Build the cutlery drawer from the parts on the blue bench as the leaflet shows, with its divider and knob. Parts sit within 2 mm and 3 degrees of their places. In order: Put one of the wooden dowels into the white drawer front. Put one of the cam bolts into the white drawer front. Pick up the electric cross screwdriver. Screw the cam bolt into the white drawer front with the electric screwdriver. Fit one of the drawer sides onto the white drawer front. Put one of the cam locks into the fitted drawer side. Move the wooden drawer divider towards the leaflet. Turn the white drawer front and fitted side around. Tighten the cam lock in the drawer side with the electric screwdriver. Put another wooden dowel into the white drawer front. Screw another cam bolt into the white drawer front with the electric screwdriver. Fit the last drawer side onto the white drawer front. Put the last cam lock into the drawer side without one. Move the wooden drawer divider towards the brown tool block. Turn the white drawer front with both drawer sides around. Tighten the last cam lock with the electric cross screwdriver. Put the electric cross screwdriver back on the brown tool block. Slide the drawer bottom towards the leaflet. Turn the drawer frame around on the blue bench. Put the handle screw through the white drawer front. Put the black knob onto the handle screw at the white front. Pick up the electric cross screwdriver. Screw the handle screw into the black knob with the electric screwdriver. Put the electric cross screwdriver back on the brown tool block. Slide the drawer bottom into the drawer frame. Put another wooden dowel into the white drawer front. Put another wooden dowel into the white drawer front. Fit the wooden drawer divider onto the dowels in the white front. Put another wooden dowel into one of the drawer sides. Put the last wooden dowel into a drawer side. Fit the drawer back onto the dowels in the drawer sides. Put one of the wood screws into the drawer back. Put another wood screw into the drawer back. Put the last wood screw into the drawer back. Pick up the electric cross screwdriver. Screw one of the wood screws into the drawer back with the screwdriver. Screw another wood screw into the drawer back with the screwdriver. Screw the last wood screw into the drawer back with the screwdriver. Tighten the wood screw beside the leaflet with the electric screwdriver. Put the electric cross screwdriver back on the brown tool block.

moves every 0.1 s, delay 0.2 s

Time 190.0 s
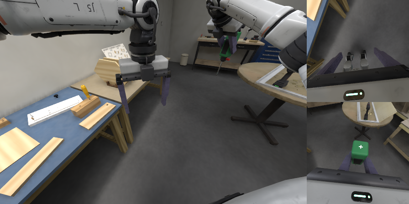C540 R597537391563570532544501410041e586517307 L492570320500600500596500529128e436502271

B500500460
L499499500 B500500464
R499498500 B500500469
B500500474
L499500500 B500500479
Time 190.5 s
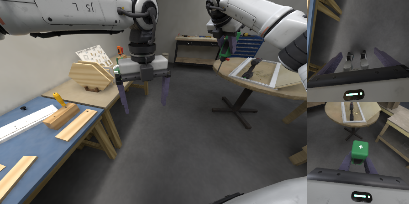C540 R596537391563570532544501410041e586517308 L492570320500600500596500529128e435502271

R498499499 B500500484
R498499500 B500500488
B500500493
B501500499
L499500499 B506500508
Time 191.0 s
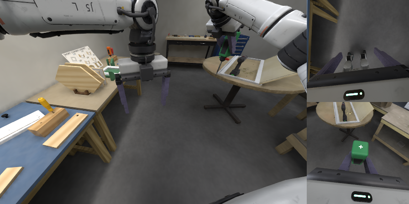C540 R596537392563570532544501410041e585517308 L492570320500600500596500529128e435502271

B515500517
B524500527
R497500502 B533501537
R497500502 B541502546
R497499501500499500500 L498500500 B547502553
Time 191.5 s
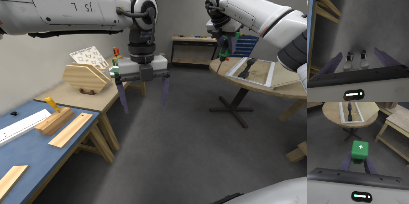C540 R596537392563570532544501410041e585517308 L492570320500600500596500530128e434502271

B553503560
R499499500 B558504566
B563504571
R497498501500500499500 L498501500 B566504574
B568505577
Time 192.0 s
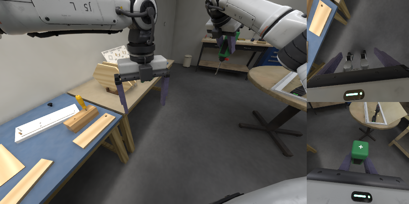C540 R595537392563571533545501411041e585517308 L492570320500600500596500530128e434502271

R499499499 L499500500 B568505578
B568505578
B567505576
B564505573
B560504569
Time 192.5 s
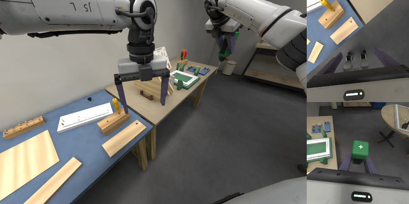C540 R595537392563570532545500411041e585517308 L491570320500600500596500530128e434502271

B556503563
B551502557
R501498499 B544502550
R501498498 B536502541
L501499498 B528501532
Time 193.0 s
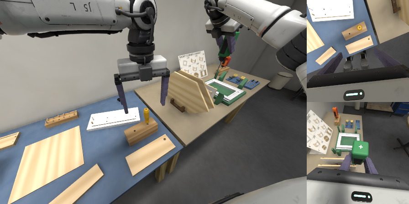C540 R595537392563570532545500411041e585517307 L492570320500600500596500529128e435502270

B520500523
R502498498 B511500513
R503499498
R502498497 L501499498 B501500501
B501500502
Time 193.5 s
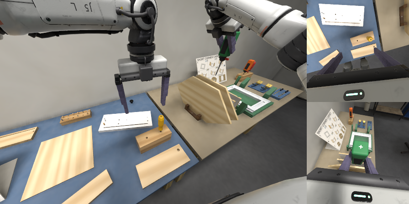C540 R596537392563570532545500411041e586517307 L492570320500600500596500529128e435502270

B503500503
B504500504
R499499500 B505500505
B505500506
B506500507
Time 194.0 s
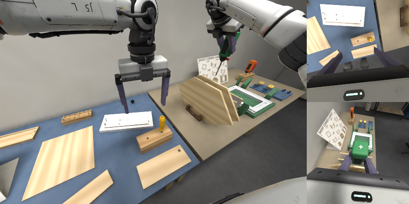C540 R596537392563570532545501411041e586517308 L492570320500600500596500529128e435502271

B507500508
B508500508
B508500509
B509500510
B509500510
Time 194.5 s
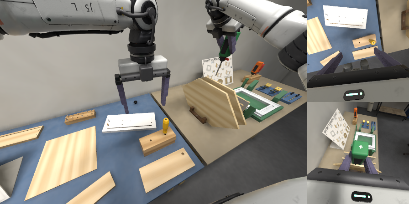C540 R596537392563570532545500411041e586517308 L492570320500600500596500529128e435502271

B509500511
B510500511
B511500511
B511500512
B510500512
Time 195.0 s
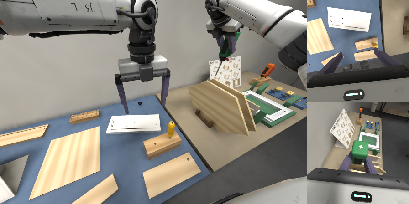C540 R596537392563570532545501411041e586517308 L492570320500600500596500529128e435502271

B510500512
B510500512
B511500512
B511500512
B510500511
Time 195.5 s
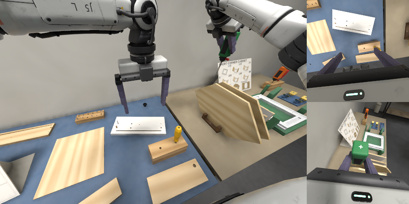C540 R596537392563570532545501411041e586517308 L492570320500600500596500529128e435502271

B509500511
B509500510
B509500510
B508501509
B507501509
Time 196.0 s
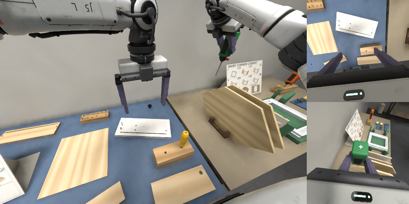C540 R596537392563570532545501411041e586517308 L492570320500600500596500529128e435502271

B507500508
B506500507
B505500506
B505500505
B504500504
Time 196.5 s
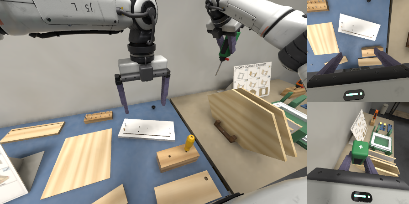C540 R596537392563570532545500411041e586517307 L492570320500600500596500529128e435502271

B503500503
hold
hold
hold
hold
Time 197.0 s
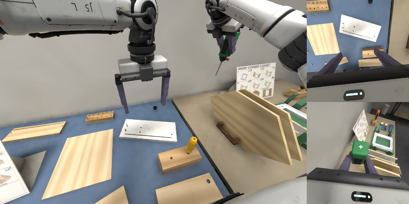C540 R596537392563570532545500411041e586517308 L492570320500600500596500529128e435502271

hold
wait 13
L500511505502502500492
L500523511504504500500
L500535517505507500500
L500541520506508500500
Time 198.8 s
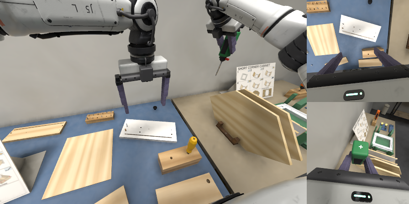C540 R596537392563570532545501411041e586517308 L492573322500600502596499528128e435504272

L501544521507508500500
L501545522507508500500
L500545522507509500500e503519508
L500544523508509501500e505520508
L501544522508508501500e505523508
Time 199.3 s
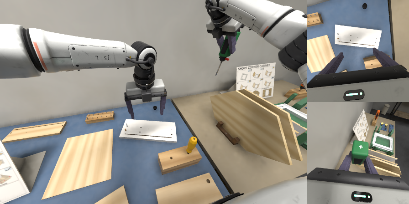C540 R596537392563570532545501411041e586517308 L492597333501599513599497513120e435516278

L501544522508508501500
L501543522508508501500
L500541521507508501500
L500534517506507501500
L500524513505505501500
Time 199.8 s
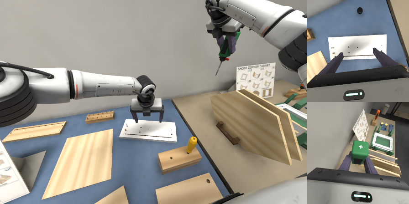C540 R596537392563570532545501411041e586517308 L493621345502597526600499496120e439531282

L500512507
hold
hold
hold
hold
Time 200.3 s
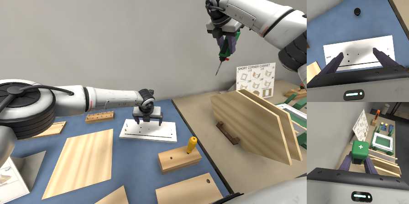C540 R596537392563570532545501411041e586517308 L493630349503595531600500490120e440535282

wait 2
L500511500
L499522500500500499500e497520501
L499523500e495524501
L498518500e497519500
L499513500e501510500
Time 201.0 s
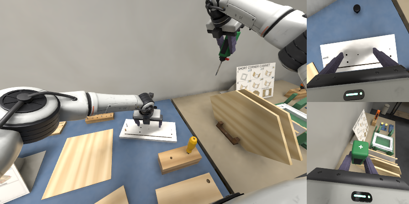C540 R596537392563570532545500411041e586517307 L493637349504595530600499490120e440542283

L500509500e502506500
L500508500
L500511498
L500512491
L501512482
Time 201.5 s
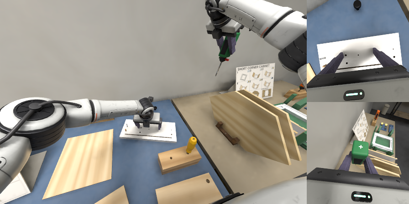C540 R596537392563570533545501411041e586517308 L493641350503595532600500490120e440545283

L502512472
L502512468
L502512470
L501511475
L500508484
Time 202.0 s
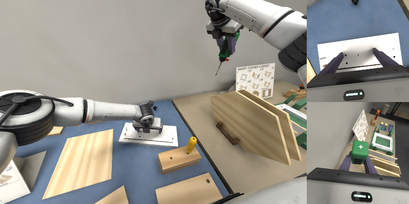C540 R596538392563570533545501411041e586517308 L493640340503594533600500490120e436540283

L500504493
L500499498
L500493500
L500483503
L500477503
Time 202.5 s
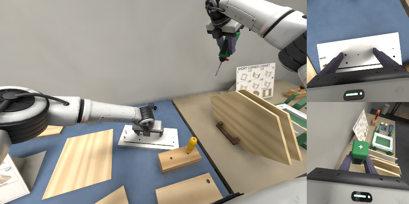C540 R596538392563570532545500411041e586517307 L493640336503595531599500490120e435539282

L499477503
L499481503
L500489501
hold
hold
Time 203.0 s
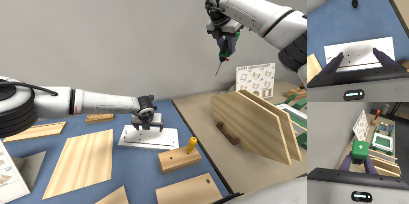C540 R596537392563570532545501411041e586517308 L493629338503595531600500490120e433533282

hold
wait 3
L489498496
L476495491
L464493488
L457492485e464482487
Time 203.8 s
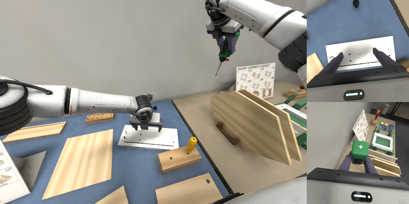C540 R596538392563570532545501411041e586517307 L490628337503595531600500490120e431532281

L455491483
L455490483
L454491483
L454491484
L454491484
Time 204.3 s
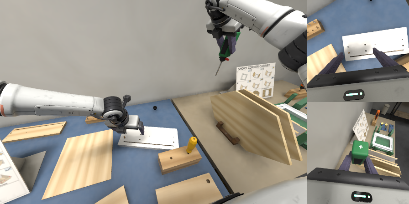C540 R596537392563570532545501411041e586517308 L464623328504595531599499490120e406522271

L455491483
L455491483e469491469
L457492484e470498468
L465493488e473507472
L475495491e480508479
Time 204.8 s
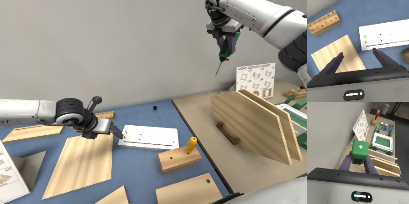C540 R596537392563570532545501411041e586517308 L439618319504595531599499490120e387519254

L487498495
hold
hold
hold
hold
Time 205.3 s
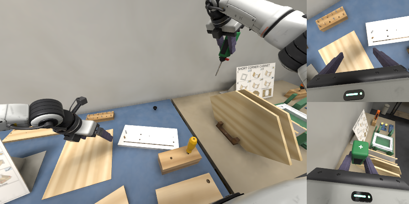C540 R596537392563570532545501411041e586517308 L433616317504595531599499490120e381521248

hold
hold
L499499501
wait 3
B499500497
B495500489
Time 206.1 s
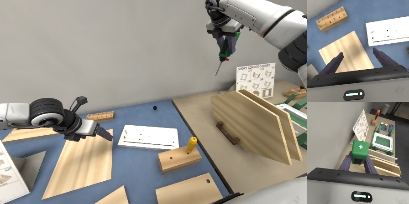C540 R596537392563570532545501411041e586517308 L432616317504595531600500490120e381521248

B490500477
R502499498 L502499499 B485500464
R503499498 B481501453
B477501444
R500498498 L500500500 B474502437
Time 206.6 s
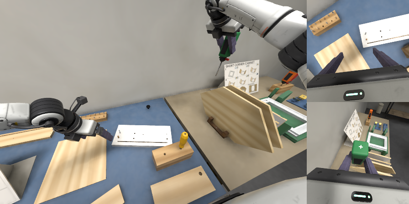C540 R596537391563570532545500411041e586517307 L433616317504595531600499490120e382521248

R500498498 B472502431
B470502427
R500499499 B469502425
B470502425
R500498499 B471502427
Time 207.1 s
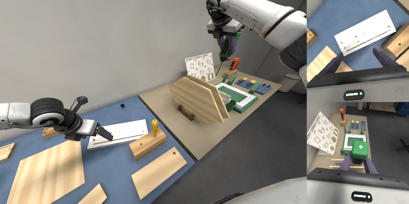C540 R597537391563570532545501411041e587517307 L433616318503595530600500490120e382521249

L500500500 B472502432
B474502438
R498498499 B478501446
B482501455
R497499501 L499501500 B487501466
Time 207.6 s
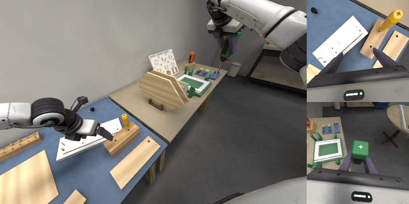C540 R597537391563570533545501411041e587517308 L433616318503595531600500490120e382521249

B491500478
R497499501 L498500499 B496500490
R498500501 B499500501
B500500510
B500500518
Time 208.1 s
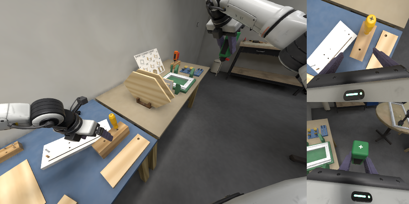C540 R596537392563570533545501411041e586517308 L433616317503595531600500490120e381521249

B500500525
R498498500 L499500500 B500500533
B500500540
L499500499500499500500 B500500547
L499500499 B500500553
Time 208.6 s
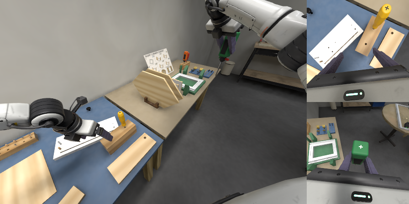C540 R596537392563570532545500411041e585517308 L432616317504595531600500490120e381521248

R499499499 B500500559
B500500564
R498499500 L499500499 B500500569
R499498500 B500500573
B500500576
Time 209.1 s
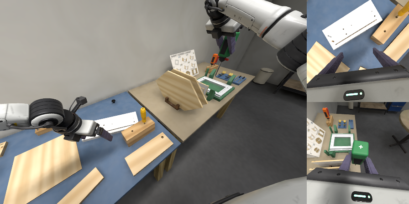C540 R595537392563570532545500411041e585517308 L432616317503595531600500491120e381521248

B500500579
B500500580
B500500581
B500500582
R499499500 B500500582
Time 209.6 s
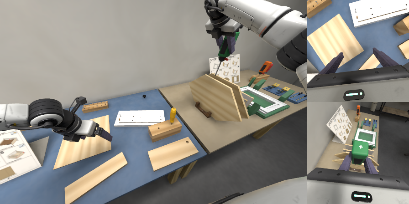C540 R595537392563570532545500411041e585517308 L432616317503595531600499491120e381521248

B500500580
B500500577
B500500574
B500500571
B500500567
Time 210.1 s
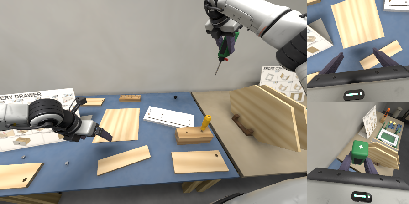C540 R595537392563570532545500411041e585517308 L432616317503595531600499491120e381521248

R500499499 L500500500 B500500562
B500500557
R501499499 B500500551
R501498499 B500500544
B500500537
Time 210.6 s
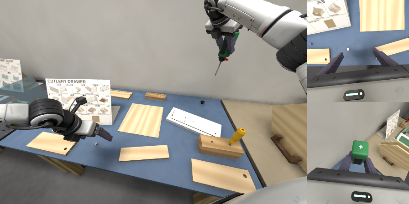C540 R595537392563570532545500411041e585517308 L432616317503595531600499491120e381521248

R501499499 L501500500 B500500530
B500500522
B500500514
R502499499 L501500501
B502500496
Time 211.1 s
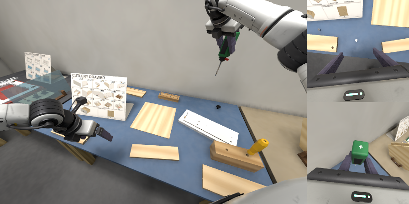C540 R596537392563570532545500411041e586517308 L432616317503595531600499491120e381521248

B507500485
L500500500 B513500472
R500500501 L500500501500501500500 B518499459
R501500500 L501500501 B523499449
R502500499 B527499440
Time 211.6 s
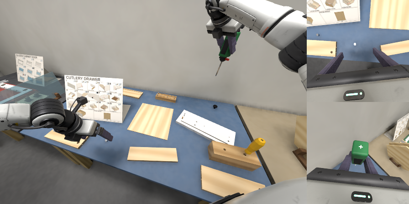C540 R596537392563570533545501411041e586517308 L433616318503595531600499490120e382521249

B530498433
B532498428
R501500500 L501500500 B533498426
B533498425
B533497427
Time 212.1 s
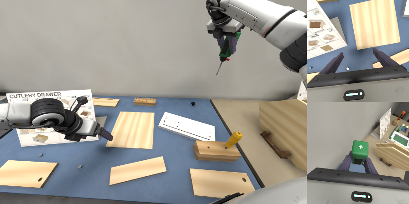C540 R597537391563570532545501411041e587517307 L433616318503595531600500490120e382521249

B531498432
B528498439
B523499447
L499499499 B519499456
R499498499 B514499468
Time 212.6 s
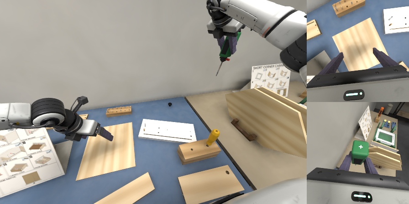C540 R597538391563570533545501411041e587517307 L433616317503595531600500490120e382521249

R498498499 B509500481
R497498499 L499500499
R497497499
hold
hold
